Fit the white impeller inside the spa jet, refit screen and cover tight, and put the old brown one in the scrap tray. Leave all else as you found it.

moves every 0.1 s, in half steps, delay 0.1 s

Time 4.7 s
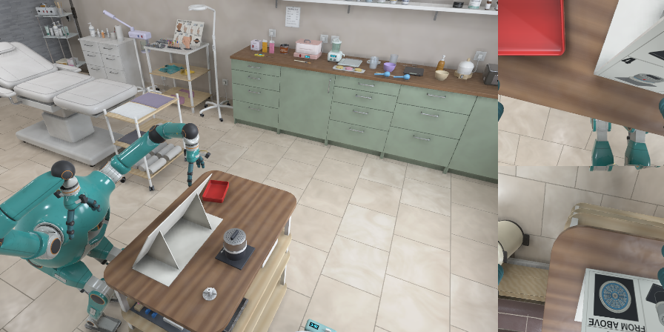C535 R343719471499600500523500597126t500425646i512574647m488574647e293692425 L434732564501600500478500403126t500575645i512426647m488426647e383704610

hold
R500496500 L500496500
R498488500e485480511 L498486500e504500499
R498478501e473462518 L498474500e506494499
R498466501e473452520 L498466501e504482499
R498458500e475448521 L500458502e503474495
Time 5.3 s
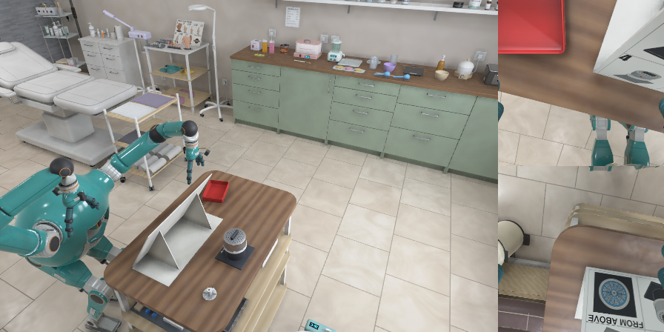C535 R343716471499600500523500597126t500425646i512574647m488574647e290688427 L434728564501600500478500403126t500575645i512426647m488426647e384703610

R500450500500500498500e481448518 L500450500500500498500e500466490
R500448500e491454512 L500450500e496462489
R500456500e498458508 L500456500500500500500e494460490
R500460500e499460504 L500460500e494460492
R500460500e499460504 L500460500e493460494
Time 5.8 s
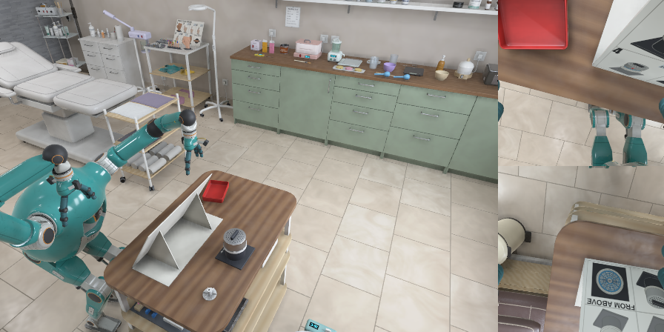C535 R343703471500600501523499597126t500425646i512574647m488574647e286674431 L434715564501600500478500403126t500575645i512426647m488426647e384694607

R500462500e500462502 L500462500e495460495
R500462500e500462502 L500460500e495460495
R500458500e499460504 L500456500e494458492
R500460500e497460503 L500458500e493460494
R500460500e497460503 L500462500e495460495
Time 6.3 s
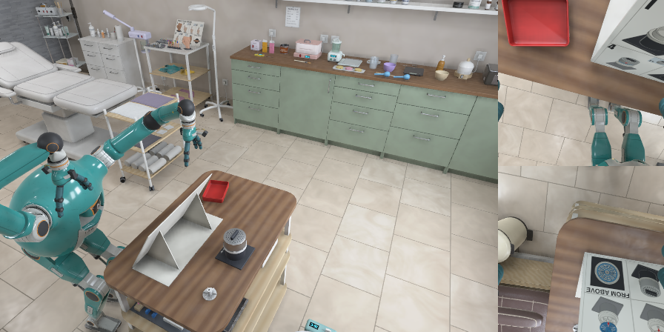C535 R343691471500600501523499597126t500425646i512574647m488574647e285663432 L434703564502600500478500403126t500575645i512426647m488426647e382682605

R500458500e497460503 L500460500e495460495
R498458500498500500500e497458503 L500458498e493458494
R498458501e497456503 L500456500e493458494
R500458500e495456503 L500456500e493458494
R502458500e495456503 L500458500e493458494
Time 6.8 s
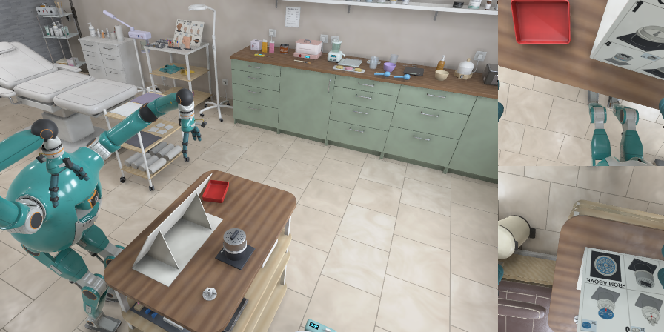C535 R342681471500600500523500597126t500425646i512574647m488574647e285652433 L434692564502600500478500403126t500575645i512426647m488426647e380670603

R500458500e495454503 L500460500e494460492
R500462500e495454503 L500462500e493460494
R502470499e494456501 L502472500e493464496
R504482499502500500500e496464499 L504484499e495472497
R506494499501500502500e502482499 L504498499
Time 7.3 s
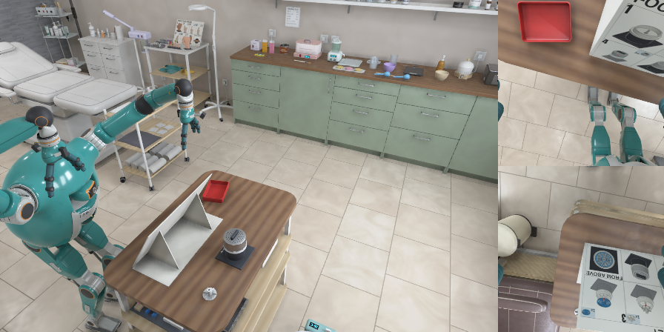C535 R342670471500600500523500597126t500425646i512574647m488574647e283639434 L434682564502600500478500403126t500575645i512426647m488426647e379659601

L502504499500500502500
L502502500
hold
hold
hold
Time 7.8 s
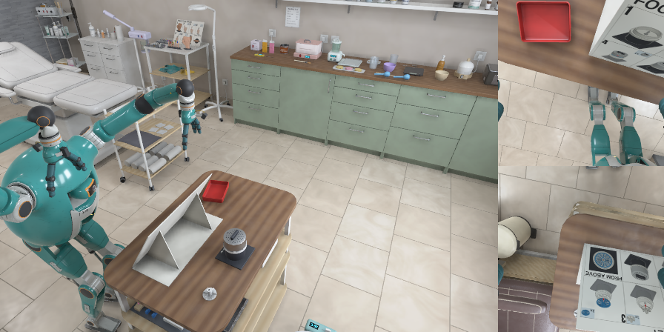C535 R343670471499600500523500597126t500425646i512574647m488574647e284637434 L434682564500600500478500403126t500575645i512426647m488426647e379658601

B500499503
B499495512
B499490524
B499486536
R499500496 B498482546
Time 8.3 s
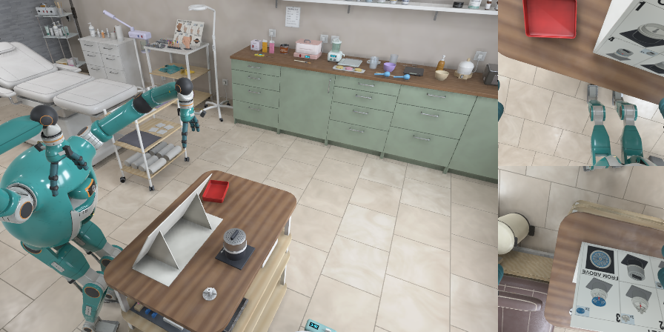C535 R345669472499600500520500598126t500425646i512574647m488574647e287637432 L433682568501600500481500402126t500575645i512426647m488426647e376658602

B498478555
B498475563
B498472568
B498470573
B498470576
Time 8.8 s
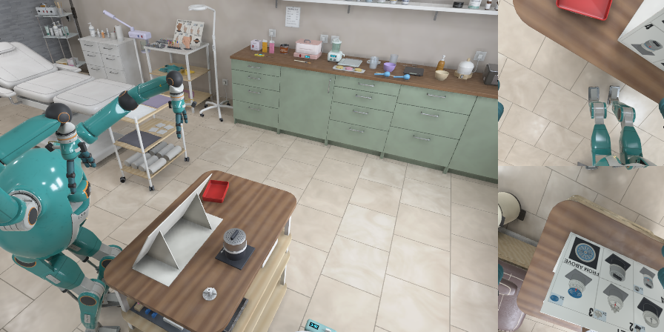C535 R356669476499600500495500600126t500425646i512574647m488574647e307637425 L417682591501600500506500400126t500575645i512426647m488426647e356658610

B498470576
B499470575
B499471572
B498474566
B498477559
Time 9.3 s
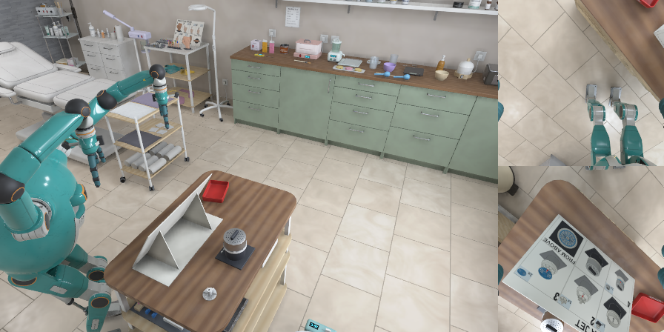C535 R367670484499600500467500594126t500425646i512574647m488574647e334637421 L394682612501600500534500406126t500575645i512426647m488426647e329658613

B498480551
B499483542
B499488531
B499493519
hold
